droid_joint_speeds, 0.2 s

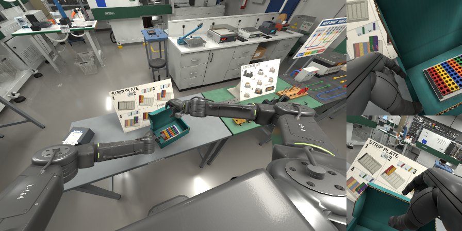R joints 57 60 -77 120 23 -40 80, 524 -137 266, 24 39 -89, 95 12 30, 28, tips 13 11 105, 13 68 106, 5 36 62, -8 34 55, -18 33 50. L joints 63 15 -111 88 14 -60 131, 498 -40 77, 9 -37 -93, -97 -26 1, 33, tips 15 -8 104, 14 -71 105, 5 -36 63, -8 -34 56, -17 -33 50. Torso joints 914. Base. Head -19 50. Camera 122 -25 730, 61 -21 -77, -33 -95 0

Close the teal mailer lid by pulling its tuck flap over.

[0.37, -0.28, -0.19, -0.50, 0.50, 0.14, -0.35, 0.66, 0.000, 0.000, 0.000, 0.000, 0.000, 0.000, 0.000, 0.000, 0.000, 0.000, 0.000, 0.000, 0.000, 0.000, 0.000, 0.00, -0.01, 0.01, -0.03, 0.01, 0.02, -0.01, 0.59, 0.000, 0.000, 0.000, 0.000, 0.000, 0.000, 0.000, 0.000, 0.000, 0.000, 0.000, 0.000, 0.000, 0.000, 0.000, -0.003, 0.000, 0.000, 0.00, 0.00, 0.00]
